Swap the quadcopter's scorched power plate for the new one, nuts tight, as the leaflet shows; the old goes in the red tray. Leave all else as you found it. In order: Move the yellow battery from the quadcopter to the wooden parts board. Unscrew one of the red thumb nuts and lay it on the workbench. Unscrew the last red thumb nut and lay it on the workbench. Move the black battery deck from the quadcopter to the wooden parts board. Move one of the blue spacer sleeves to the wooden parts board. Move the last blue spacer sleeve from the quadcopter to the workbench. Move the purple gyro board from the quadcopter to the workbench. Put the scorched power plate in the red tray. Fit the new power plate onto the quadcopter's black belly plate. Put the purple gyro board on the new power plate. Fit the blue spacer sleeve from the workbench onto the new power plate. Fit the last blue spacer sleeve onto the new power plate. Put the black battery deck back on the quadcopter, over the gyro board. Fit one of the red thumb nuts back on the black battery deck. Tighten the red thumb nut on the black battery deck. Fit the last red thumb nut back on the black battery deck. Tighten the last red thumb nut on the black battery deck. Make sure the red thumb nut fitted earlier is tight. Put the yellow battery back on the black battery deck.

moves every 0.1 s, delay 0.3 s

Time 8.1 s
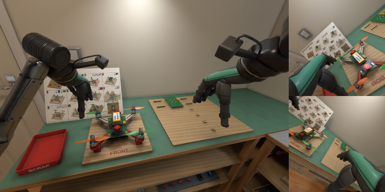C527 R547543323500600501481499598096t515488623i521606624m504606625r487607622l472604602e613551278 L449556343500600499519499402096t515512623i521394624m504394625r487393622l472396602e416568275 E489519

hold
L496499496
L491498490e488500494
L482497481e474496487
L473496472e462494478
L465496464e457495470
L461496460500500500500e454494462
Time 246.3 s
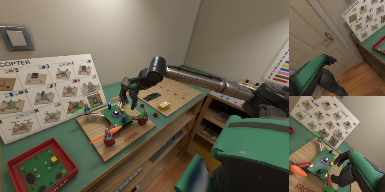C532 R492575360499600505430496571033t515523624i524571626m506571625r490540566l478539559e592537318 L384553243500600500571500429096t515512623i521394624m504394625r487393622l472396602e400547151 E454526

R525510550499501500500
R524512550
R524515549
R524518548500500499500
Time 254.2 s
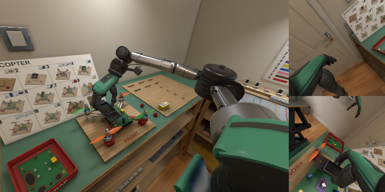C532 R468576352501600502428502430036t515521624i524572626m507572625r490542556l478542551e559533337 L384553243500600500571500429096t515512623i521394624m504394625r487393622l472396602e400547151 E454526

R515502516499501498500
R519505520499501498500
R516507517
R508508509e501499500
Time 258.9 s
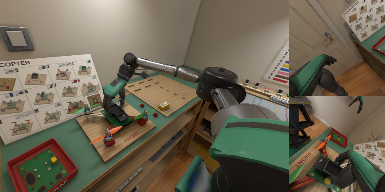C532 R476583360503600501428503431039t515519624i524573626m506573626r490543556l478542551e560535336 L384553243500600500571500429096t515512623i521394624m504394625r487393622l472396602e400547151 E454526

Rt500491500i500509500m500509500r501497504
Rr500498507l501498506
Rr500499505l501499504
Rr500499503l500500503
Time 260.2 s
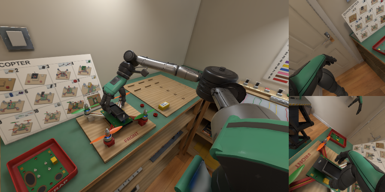C532 R476580360503600501428503431060t515509624i524584626m507584626r490540566l479540559e560534336 L384553243500600500571500429096t515512623i521394624m504394625r487393622l472396602e400547151 E454526

R522500525500529500500
R522503526501530500500
R522503527501531500500
R522503527501531500500
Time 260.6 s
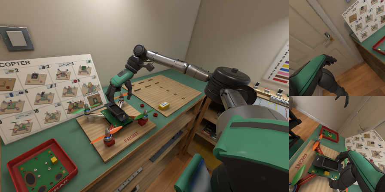C532 R482575367503600500411502455060t515509624i524584626m507584626r490540566l479539560e567534334 L384553243500600500570500429096t515512623i521394624m504394625r487393622l472396602e400547151 E454526

R522503526501531501500
R522503526501530501500
R522503526500530500500
R522503527500531500500
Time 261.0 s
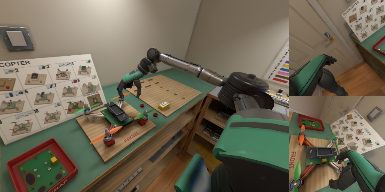C532 R491576379502600499400502499060t515509624i524584626m507584626r490540566l479539560e577535329 L384553243500600500571500429096t515512623i521394624m504394625r487393622l472396602e400547151 E454526

R522507527501531500500
R522514526502530500500
R519524521501525500500
R513534514501517500500
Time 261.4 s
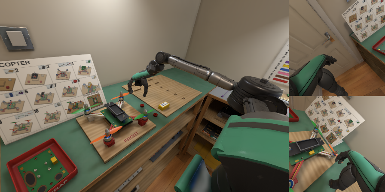C532 R501578390501600498410501543060t515509624i524584626m507584626r490540566l479539560e583536325 L384553243500600500571500429096t515512623i521394624m504394625r487393622l472396602e400547151 E454526

R507534508501510499500
R503525504501505499500
R501513502501502500500
R501507500500501500500
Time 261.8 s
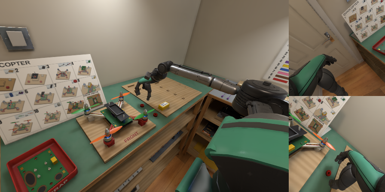C532 R508589398500600499428501569060t515509624i524584626m507584626r490540566l479539560e586538323 L384553243500600500571500429096t515512623i521394624m504394625r487393622l472396602e400547151 E454526

R501504500
hold
hold
hold
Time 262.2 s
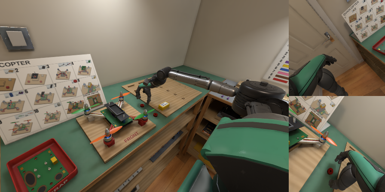C532 R508595399500600500430501572060t515509624i524584626m507584626r490540566l479539560e586538324 L384553243500600500571500429096t515512623i521394624m504394625r487393622l472396602e400547151 E454526

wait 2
R500502500t500506500i500495500m500494500
R499504500t500512500i500490500m500488500
R499505500501501501500t500512500i500488499m500487499
R500505500t500509500i500494499m500494499
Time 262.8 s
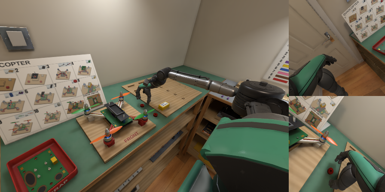C532 R508595399501600500430501571060t515509624i524584626m507584626r490540566l479539560e586538324 L384553243500600500571500429096t515512623i521394624m504394625r487393622l472396602e400547151 E454526

R500505500500500500500t500503500i500495500m500497500
R500506500t500502500m500499500
R500510500t501508499i499496500m500495499r500500499l500500499
R500513500t500501500i499499500m500499500r500501500l501500500
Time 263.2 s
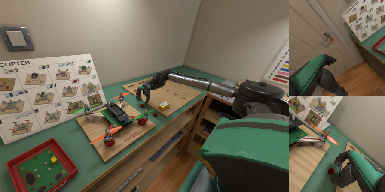C532 R508597399500600500431500572035t515522624i524573625m506572625r490540566l479539560e586538324 L384553243500600500571500429096t515512623i521394624m504394625r487393622l472396602e400547151 E454526

R500512500
R500509500i500501500
R500505500
hold
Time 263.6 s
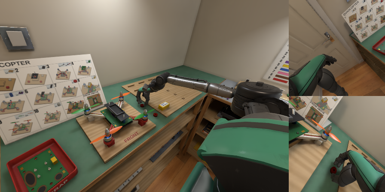C532 R508602399500600500430500572029t515525624i523569625m507569625r490540566l479539559e585539324 L384553243500600500571500429096t515512623i521394624m504394625r487393622l472396602e400547151 E454526

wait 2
Rt500506500i500495500m500495500
Ri500490500
Ri500495500m500495500
Rt500505500i500495500m500495500
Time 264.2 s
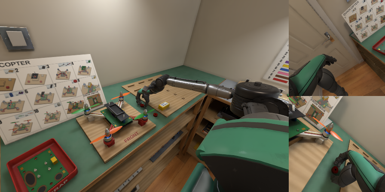C532 R508604399500600500430500572032t515523624i523570625m507570625r490541566l479539560e585539324 L384553243500600500571500429096t515512623i521394624m504394625r487393622l472396602e400547151 E454526

Rt500499500i500499500m500495500
Rt501507498i500495499m500497499r500500499l500500499
Rt502515495i499492497m499495497r500500497l500500498
Rt502516495l500500497
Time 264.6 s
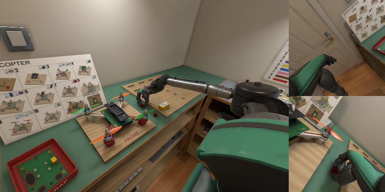C532 R508604399500600500430500572020t515529625i524564626m507564626r490541566l479539560e585539324 L384553243500600500571500429096t515512623i521394624m504394625r487393622l472396602e400547151 E454526

R500498500t501515496i499492498m500494498r500500497
R500494500m500493498r500500497l501501497
R500488500t501514496m500493497r500500497
R500483500t501515496i498491497r500500497l501501498
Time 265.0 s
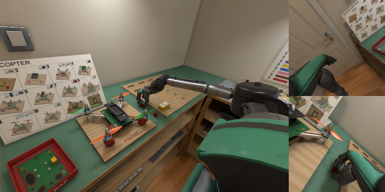C532 R508604399500600500430500572016t515531624i524562625m506563625r490541564l479539558e585539324 L384553243500600500571500429096t515512623i521394624m504394625r487393622l472396602e400547151 E454526

R500484500r500500497l500500498
R500491499t501516495m500493497l500500498
Rr500501497l500500498
Rt502517494i498491497l500501498
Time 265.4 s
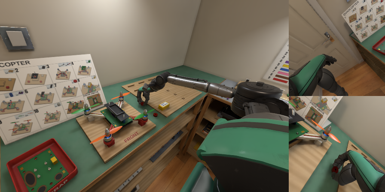C532 R508599399500600500430500572016t515531624i524561626m506562625r490541561l479540555e585539324 L384553243500600500571500429096t515512623i521394624m504394625r487393622l472396602e400547151 E454526

Rm500492497
R500496500t502518494r499501499
R499489499500499500500i498490497l500501499
R498479494500493500500r500501499
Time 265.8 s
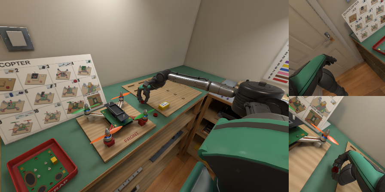C532 R508597399500600500430500572016t515531624i524561625m506562625r490541557l479540552e586539324 L384553243500600500571500429096t515512623i521394624m504394625r487393622l472396602e400547151 E454526

R495469487500486500500t502519494m500491496r500501499
R493465481500479500500i498489496
R490466476500473500500
R489473474500469500500
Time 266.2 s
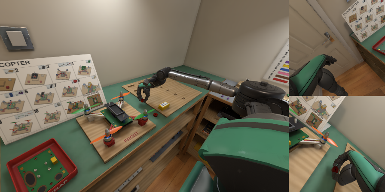C532 R508593398500600500428500569015t515531624i524561626m506562625r490542556l478542551e586538323 L384553243500600500571500429096t515512623i521394624m504394625r487393622l472396602e400547151 E454526

R488482473499468500500
R488489473499468500500
R488493473499468501500
R489495472499468501500
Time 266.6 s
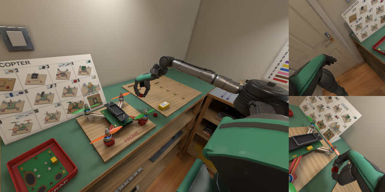C532 R504580389500600501408500539015t515531624i524561625m506562625r490543556l478542551e587537323 L384553243500600500571500429096t515512623i521394624m504394625r487393622l472396602e400547151 E454526

R489496472499468500500
R489496473499468500500
R488496473499468500500
R488496472499468500500e482495512
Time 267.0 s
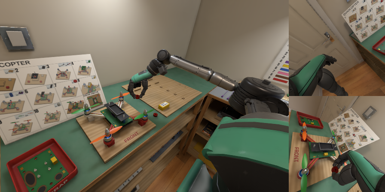C532 R499576377500600501400500493015t515531624i524561625m506562625r490543556l478542551e584537325 L384553243500600500571500429096t515512623i521394624m504394625r487393622l472396602e400547151 E454526

R488496472499468500500
R489494473500468500500
R489496473500469499500
R489497474499471499500
